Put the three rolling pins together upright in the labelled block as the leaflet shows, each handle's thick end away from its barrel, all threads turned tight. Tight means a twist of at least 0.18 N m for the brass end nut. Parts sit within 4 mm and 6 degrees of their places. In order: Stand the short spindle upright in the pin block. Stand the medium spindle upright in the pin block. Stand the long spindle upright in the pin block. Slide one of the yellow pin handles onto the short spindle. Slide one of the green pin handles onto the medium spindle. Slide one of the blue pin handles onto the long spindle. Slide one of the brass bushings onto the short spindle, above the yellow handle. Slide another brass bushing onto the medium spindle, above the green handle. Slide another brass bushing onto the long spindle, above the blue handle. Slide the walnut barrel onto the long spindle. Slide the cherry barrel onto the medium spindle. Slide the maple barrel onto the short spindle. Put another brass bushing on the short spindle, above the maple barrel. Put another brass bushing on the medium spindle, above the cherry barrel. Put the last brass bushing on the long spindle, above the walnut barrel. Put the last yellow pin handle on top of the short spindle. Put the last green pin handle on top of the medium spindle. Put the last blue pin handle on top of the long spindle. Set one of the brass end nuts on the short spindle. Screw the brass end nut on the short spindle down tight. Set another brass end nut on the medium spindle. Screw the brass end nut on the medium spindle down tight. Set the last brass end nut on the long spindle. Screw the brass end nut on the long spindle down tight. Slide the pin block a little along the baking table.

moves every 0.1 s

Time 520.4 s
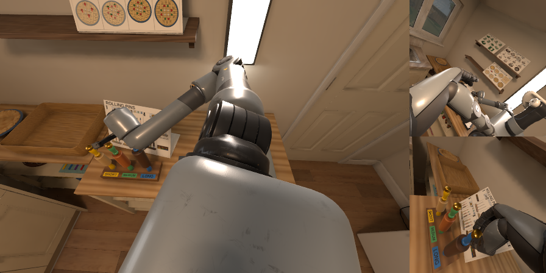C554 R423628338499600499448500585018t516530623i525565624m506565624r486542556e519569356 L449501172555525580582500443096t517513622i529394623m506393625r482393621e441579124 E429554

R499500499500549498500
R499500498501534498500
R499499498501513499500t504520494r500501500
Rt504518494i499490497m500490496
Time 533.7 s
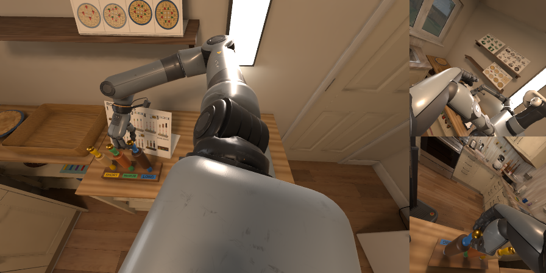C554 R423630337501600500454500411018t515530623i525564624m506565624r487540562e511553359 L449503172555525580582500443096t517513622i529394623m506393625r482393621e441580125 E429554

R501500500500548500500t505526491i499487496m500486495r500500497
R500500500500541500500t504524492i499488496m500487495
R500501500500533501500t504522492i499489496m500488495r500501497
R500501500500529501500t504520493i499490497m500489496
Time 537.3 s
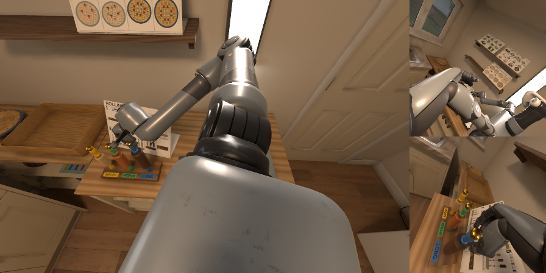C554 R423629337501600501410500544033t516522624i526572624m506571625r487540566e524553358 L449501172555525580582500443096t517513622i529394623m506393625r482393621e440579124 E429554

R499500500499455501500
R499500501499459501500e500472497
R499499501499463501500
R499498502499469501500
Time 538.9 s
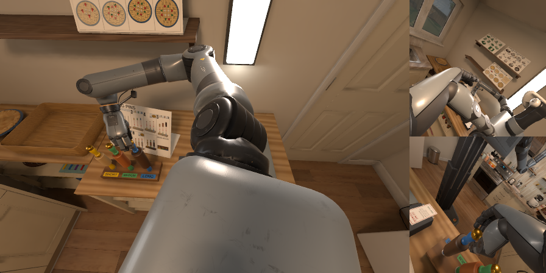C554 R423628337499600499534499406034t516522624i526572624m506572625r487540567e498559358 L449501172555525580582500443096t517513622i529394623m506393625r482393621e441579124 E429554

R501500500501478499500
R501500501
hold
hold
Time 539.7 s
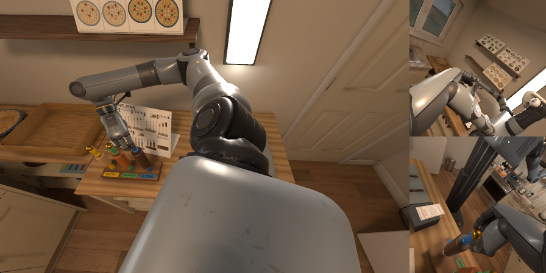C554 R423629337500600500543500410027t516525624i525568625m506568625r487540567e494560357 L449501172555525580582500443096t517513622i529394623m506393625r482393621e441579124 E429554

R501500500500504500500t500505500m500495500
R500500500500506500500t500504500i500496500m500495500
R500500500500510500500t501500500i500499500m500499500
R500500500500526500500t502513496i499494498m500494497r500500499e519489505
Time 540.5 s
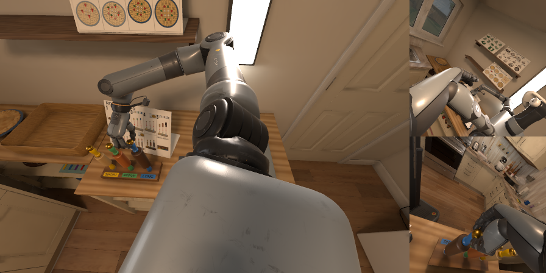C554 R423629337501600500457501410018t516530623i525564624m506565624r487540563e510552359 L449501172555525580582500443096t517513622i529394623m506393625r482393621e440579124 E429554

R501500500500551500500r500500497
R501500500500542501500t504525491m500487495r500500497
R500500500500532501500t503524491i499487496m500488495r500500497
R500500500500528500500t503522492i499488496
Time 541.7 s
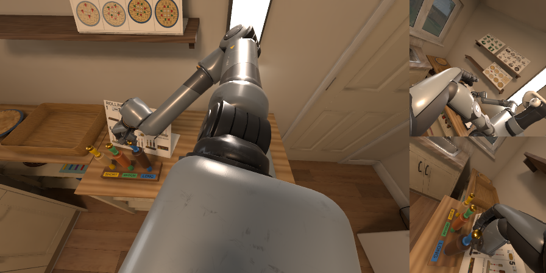C554 R423629337500600499411500546019t516529623i525563624m506564624r486543556e525547358 L449501172555525580582500443096t517513622i529394623m506393625r482393621e441579124 E429554

R499500500500551500500e477545502
R499500500501551499500
R500500500501551499500
R500500499500552499500e458546490
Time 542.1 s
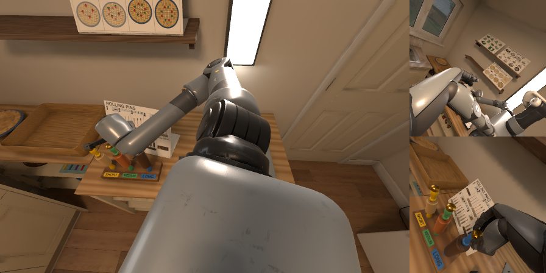C554 R423629337498600499469500595019t516529623i525563624m506564624r486543556e514568357 L449502172555525580582500443096t517513622i529394623m506393625r482393621e441580124 E429554

R499500498500546498500
R500500498501527498500
R500500499500509498500
hold
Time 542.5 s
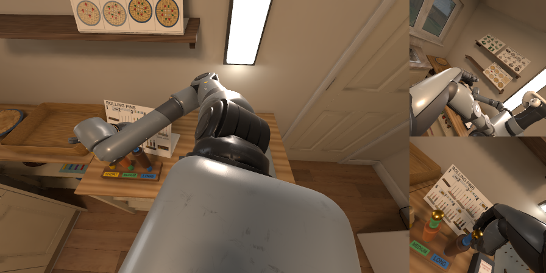C554 R423629337500600500503501600019t516529623i525564624m506564624r486543556e503577354 L449501172555524580582500443096t517513622i529394623m506393625r482393621e441579124 E429554

hold
hold
hold
Rt503518494
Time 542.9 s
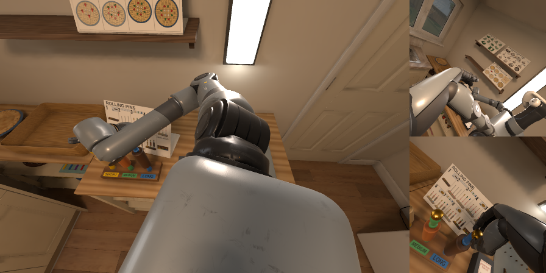C554 R423629337500600499503501600019t516529623i525563624m506564624r486543556e503578354 L449501172555525580582500443096t517513622i529394623m506393625r482393621e441579124 E429554

R500500500500499500500t501509498i500495499m500496499
R501500500500498500500t500499500i500501500m500500501
R501500500500498500500m500501500
R500500500500498500500t500499500i500502500m500502500
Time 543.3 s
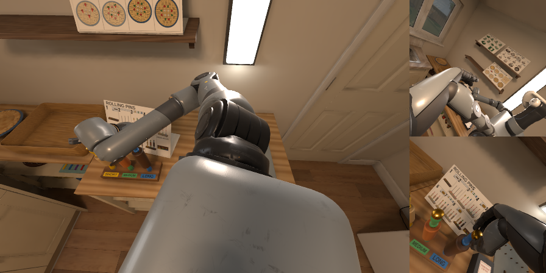C554 R423629337500600500500500600022t516527623i525565625m506566625r486543556e503577354 L449501172555525580582500443096t517513622i529394623m506393625r482393621e441579124 E429554

R500500500500497500500t500499500i500502500m500502499
R500500500500492500500t500497500i500503500m500503500
R500500500500475501500t500495500i501505500m500505500r500499504
R501500501500457501500t500496500m500504500r500498506e535463512
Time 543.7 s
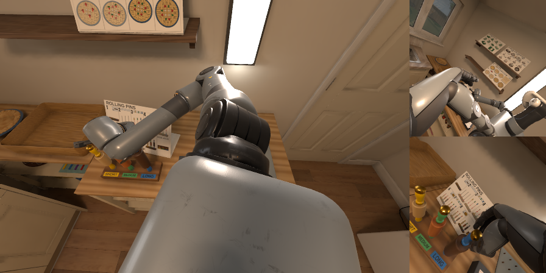C554 R423629337500600500473500596030t516523623i526569625m506570625r487542559e508573356 L449501172555524580582500443096t517513622i529394623m506393625r482393621e441579124 E429554

R502500501500449501500r500498507
R502499500499447501500r500499505
R501499499499446501500r500500504
R500499499499447501500
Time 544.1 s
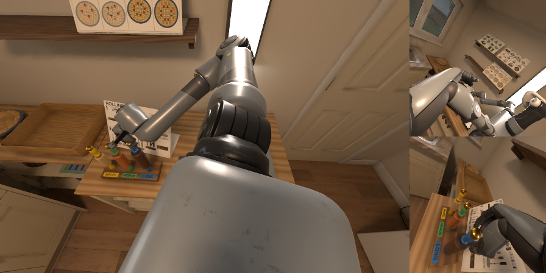C554 R423629337501600500412500547033t516522623i526571625m506571625r487540565e523553358 L449501172555525580582500443096t517513622i529394623m506393625r482393621e440579124 E429554

R499499500499454501500t501500500r500500502
R499499501499461501500e503472497
R500500501499464501500
R500499502500468501500
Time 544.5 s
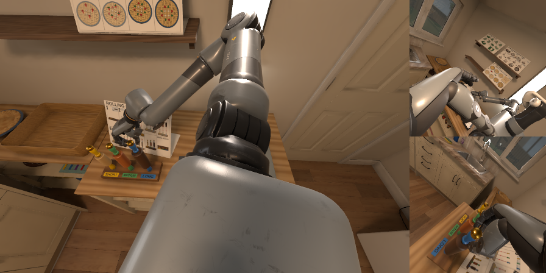C554 R424630337500600500401500490033t517522623i526571625m506571625r487540567e526541357 L449501172555525580582500443096t517513622i529394623m506393625r482393621e441579124 E429554

R499499501500473501500
R499499501500474500500
R500499501500473500500
R500500500500471500500
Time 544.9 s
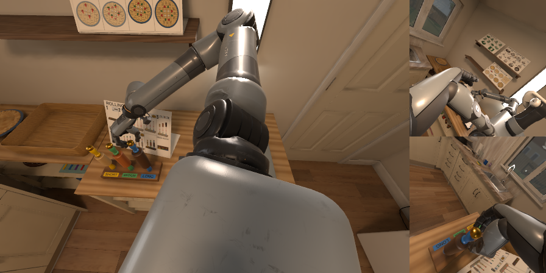C554 R423629338500600500413500451033t517522623i526571625m506571625r487540567e522539357 L449502172555525580582500443096t517513622i529394623m506393625r482393621e441579124 E429554

R499500499500468500500
R499499499500467500500
R500499499499460499500
R500500500500452499500
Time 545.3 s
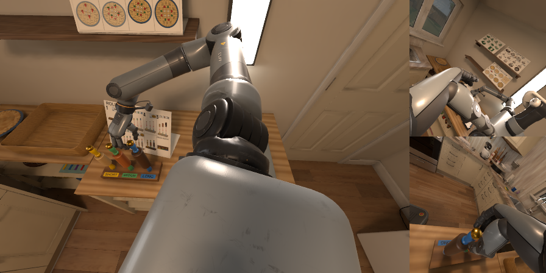C554 R423629337500600500452500412033t517522623i526571625m506571625r487540567e515546359 L449501172555525580582500443096t517513622i529394623m506393625r482393621e441579124 E429554

R499500500500448500500
R499500500500447500500
R500500500500447499500
R500501500501448499500e458517491
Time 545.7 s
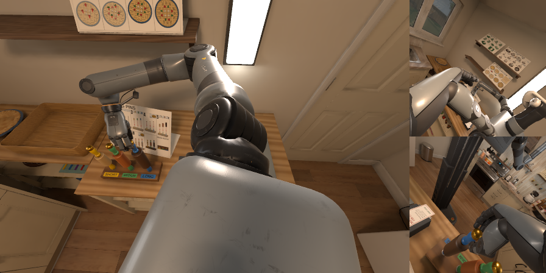C554 R423629337499600499530499405033t517522623i526571625m506571625r487540567e499558358 L449501172555525580582500443096t517513622i529394623m506393625r482393621e441579124 E429554

R500501500501464499500
hold
hold
R502500501501500500500
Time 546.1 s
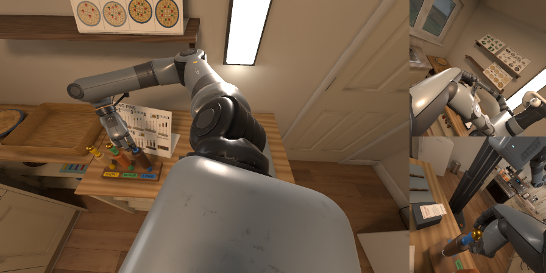C554 R423629337500600499550499413033t517522623i526571625m506571625r487540567e492560356 L449501172555525580582500443096t517513622i529394623m506393625r482393621e441579124 E429554

hold
Rt500501500i500498500m500498500
Rt500507500i500495500m500495500
R499500500500502500500t500510500i500495500m500495500
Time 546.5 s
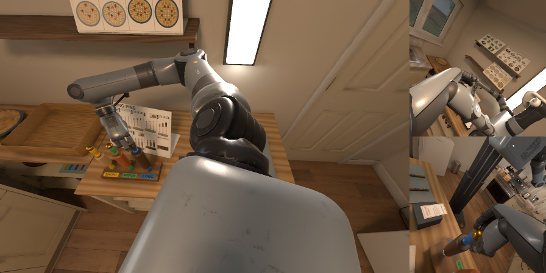C554 R423629337500600500550500413026t517525623i525568625m506568625r487540567e492560356 L449501172555525580582500443096t517513622i529394623m506393625r482393621e441579124 E429554

R500500500500503500500t500504500i499495500m500495500
R501499500500504500500i500495500m500495500
R501499500500505500500t501509498i500494499m500495498r500500499
R500500501500508500500t503524492i499490496m500490495r500500497
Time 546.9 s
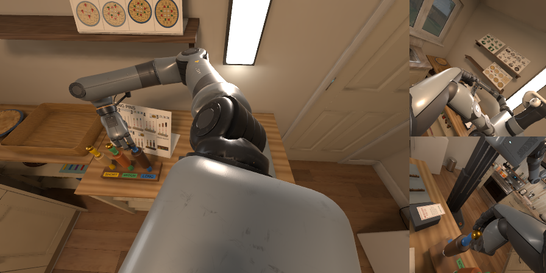C554 R423629337500600500543500410020t517528624i525564625m506565625r487540566e493560356 L449501172555525580582500443096t517513622i529394623m506393625r482393621e441579124 E429554

R500500500500523500500t504532487i499487495m500487494
R501500500500540500500t503528489m500488494r500500497
R502499501500550500500i499485496m500486495r500500497e539480507
R502499500500552500500t503526490r500500497
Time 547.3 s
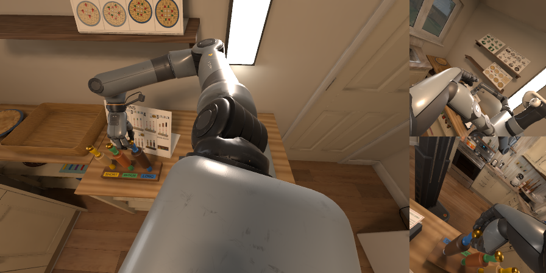C554 R423629337500600500484500401018t516530623i525565625m506565624r487540562e505555359 L449501172555525580582500443096t517513622i529394623m506393625r482393621e441579124 E429554

R501500500500553500500t504525491i499486496m500487495r500500497
R501500500500552500500t503522492i499488496m500488495r500500497
R501500500500545500500t503520494i499489497m500490496
R500500500500535501500t503518495i499490497r500501498
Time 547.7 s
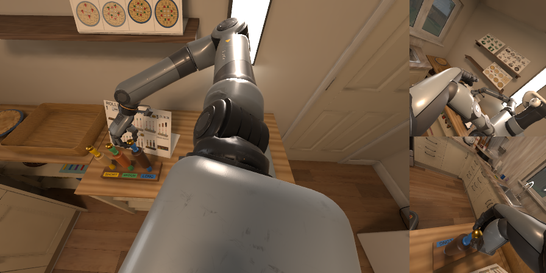C554 R423629338501600501423501436019t516530623i525564625m506565624r487541559e519544359 L449501172555525580582500443096t517513622i529394623m506393625r482393621e441579124 E429554

R500501500500530501500t503517495i499491497m500491497r500501498
R501501500500528500500t503516495i499492497m500492497
R501500500499527500500t502515495m500493497r500501499
R501500499499526500500t502516495
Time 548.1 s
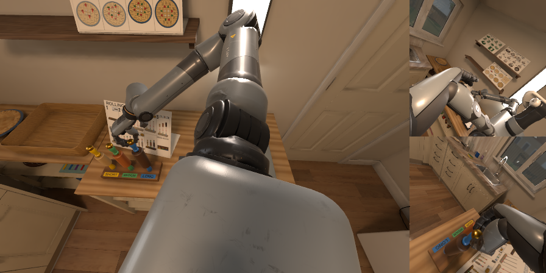C554 R423629337501600500404501474019t517529623i525564624m506565624r487542557e524540357 L449501172555525580582500443096t517513622i529394623m506393625r482393621e441579124 E429554

R501500498500526500500t502518494i499491497m500491496r500501499
R500500498500528500500t503522493i499489497m500490496
R500500499500534500500t503523492m500489496
R499500499500540501500t503524492i499488497
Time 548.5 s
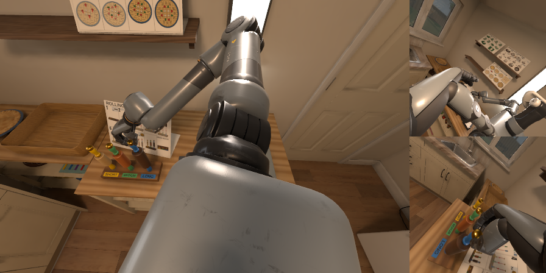C554 R423629337501600499402501521018t517530623i525564625m506564624r486543556e526543357 L449501172555525580582500443096t517513622i529394623m506393625r482393621e441579124 E429554

R499500500501546501500t503523492
R499500500501551500500t503522492
R499500500500553499500t502521493i499489496m500490496e471549501
R499501500500552499500t502520493
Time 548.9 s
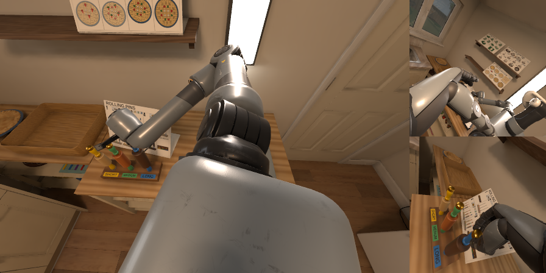C554 R423629337499600499443500583018t517530623i525564625m506565624r486543556e519559358 L449501172555525580582500443096t517513622i529394623m506393625r482393621e441579124 E429554

R499501500500552499500t502519494i499490497m500491497
R500500499500552498500e457543487
R500500498501536498500
R500500498501515498500t503518494
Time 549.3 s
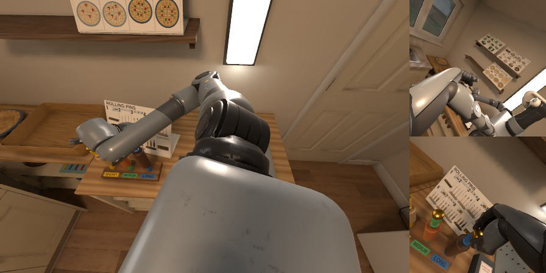C554 R423629337499600500502500600019t517530623i525565625m506565625r486543556e504577354 L449502172555525580582500443096t517513622i529394623m506393625r482393621e441579124 E429554

hold
hold
hold
hold
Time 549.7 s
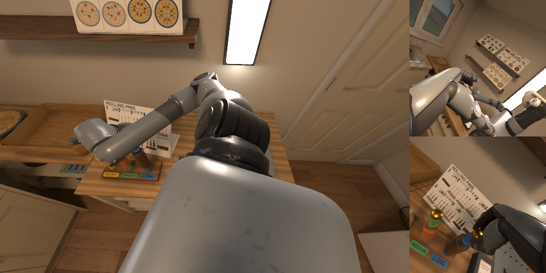C554 R423629337500600500503500600019t517530623i525565625m506565625r486543556e502577354 L449501172555525580582500443096t517513622i529394623m506393625r482393621e441579124 E429554

hold
hold
hold
hold
R500499501500499500500t501512497i500493498m500494498
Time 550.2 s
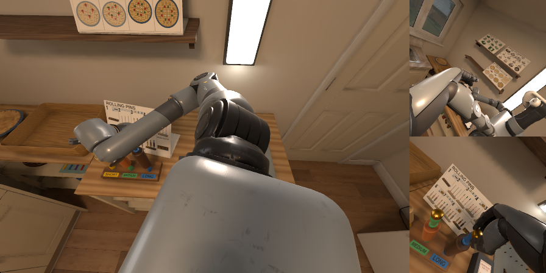C554 R423629337500600500503500600019t517530623i525565625m506565625r486543556e503577354 L449501172555525580582500443096t517513622i529394623m506393625r482393621e441579124 E429554

R500499500500498500500t500503500i500498500m500499500
R500500500500498500500t500499500i500501500m500501500
R500500500500498500500t500499500i500502500m500502500
R500500500500497500500t500499500i500502500m500502500
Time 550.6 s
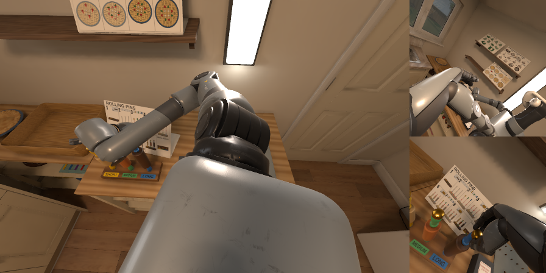C554 R423629337500600500499500600023t517527624i525567625m506567625r486543556e503577354 L449501172555525580582500443096t517513622i529394623m506393625r482393621e441579124 E429554

R500500500500492500500t500498500i500502500m500502500
R501500500499476500500t500495500i500505500m500505500r500499503
R501500500499458501500r500498506
R502500500500450501500r500498507e540454511
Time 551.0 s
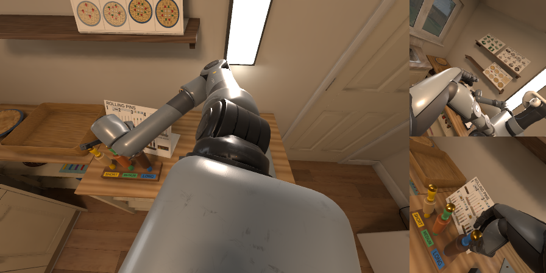C554 R423629337500600500456500590032t517523624i526571625m506571625r487541560e512569357 L449502172555524580582500443096t517513622i529394623m506393625r482393621e441579124 E429554

R502499500500449501500r500499506
R501499500499448501500r500500504
R500500499499449501500r500500503
R500500500499452501500
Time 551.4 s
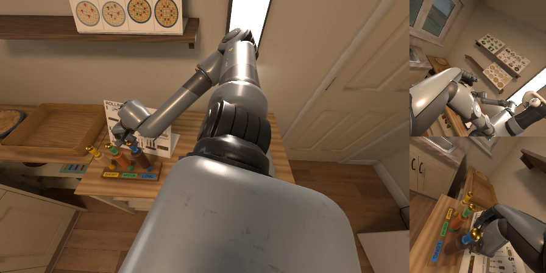C554 R423629337501600500406501533033t517522624i526572625m506572625r487540566e524549358 L449501172555525580582500443096t517513622i529394623m506393625r482393621e441579124 E429554

R500500500499456500500
R500499501499462501500
R499499502499468501500
R499499502500473501500
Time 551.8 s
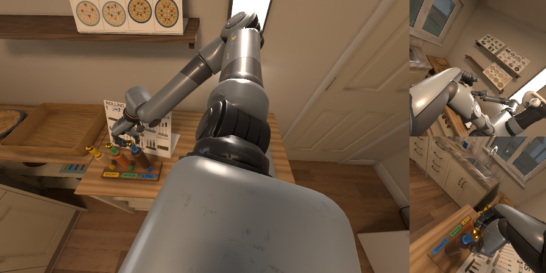C554 R423629337501600500402500480033t517522624i526572625m506572625r487540566e525540357 L449501172555525580582500443096t517513622i529394623m506393625r482393621e441579124 E429554

R499499501500474501500
R500500501500473500500
R500500500500471500500e486504503
R500499499500470500500
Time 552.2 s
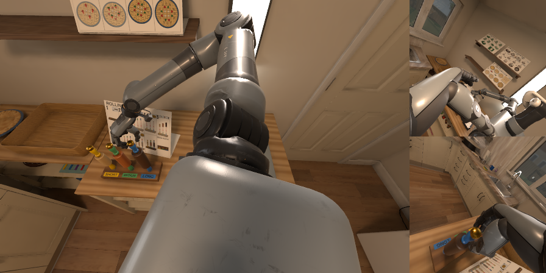C554 R423630338500600501419500442033t517522624i526572625m506572625r487540566e521541358 L449502172555525580582500443096t517513622i529394623m506393625r482393621e441580124 E429554

R500499499500468500500
R500500499500460499500
R499500499500452499500
R499500500499449500500
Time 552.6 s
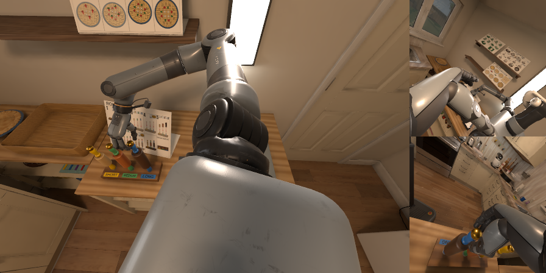C554 R423630337499600500469500405033t517522624i526572625m506572625r487540566e512550359 L449502172555525580582500443096t517513622i529394623m506393625r482393621e441580124 E429554

R499500500500448500500
R500501500501448499500e458522494
R500500500501454499500
R500500500501472499500
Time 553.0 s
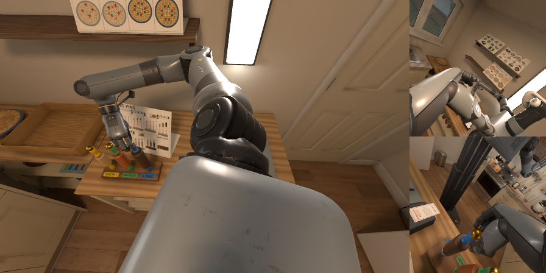C554 R422629337499600499538499407033t517522624i526572625m506572625r487540566e496559357 L449501172555525580582500443096t517513622i529394623m506393625r482393621e441579124 E429554

R501500501
hold
hold
hold
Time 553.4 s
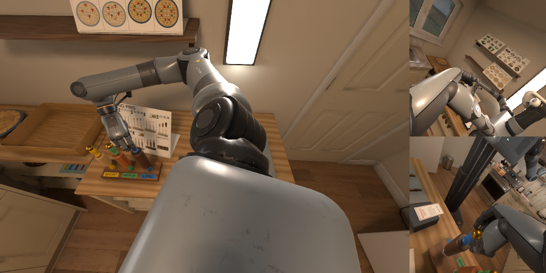C554 R422629337500600500541500409033t517522624i526572625m506572625r487540566e493560357 L449501172555525580582500443096t517513622i529394623m506393625r482393621e440579124 E429554

Rt500501500i500498500m500498500
Rt500505500i499494500m500494500
R500500499500502500500i499494500
R501500500500504500500t500505500i499493500m500494500
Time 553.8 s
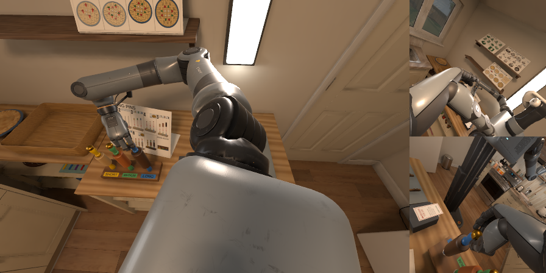C554 R423629337500600500539500408024t517526624i525566625m506567625r487540566e494560357 L449501172555525580582500443096t517513622i529394623m506393625r482393621e441579124 E429554

R501500501500504500500t500504500m500495500
R500500501500505500500t500505499i500496499m500496499
R500500500500509500500t502519494i499491497m500491496r500500498
R500500500500523500500t504530489i499486495m500487493r500500497
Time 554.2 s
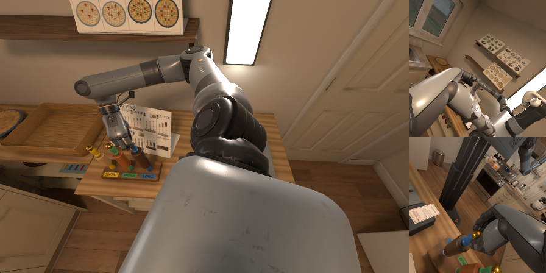C554 R423629337500600500526500403019t517528623i525564625m506565625r487540565e496559357 L449501172555525580582500443096t517513622i529394623m506393625r482393621e441579124 E429554

R500500500500538500500t503525491i499488496m500488494e529484506
R502500500500545500500t503524492i499487496m500487495r500500497
R502499501500546500500t502522493i499489497r500500497
R501499501499546500500t502521493
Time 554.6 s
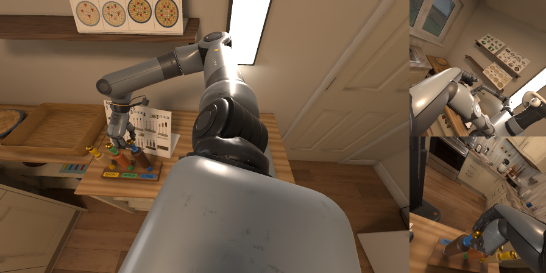C554 R423629337501600500461501408018t517529623i525562625m506565625r487540561e509551359 L449501172555525580582500443096t517513622i529394623m506393625r482393621e440579124 E429554

R500500500499546500500t502520493i499491497m500488495r500500497
R500500500500542500500t502518494i499492497m500489496
R501500500501535500500t502516495i499493497m500490496r500501497
R501500500500532501500t502515496i500494498
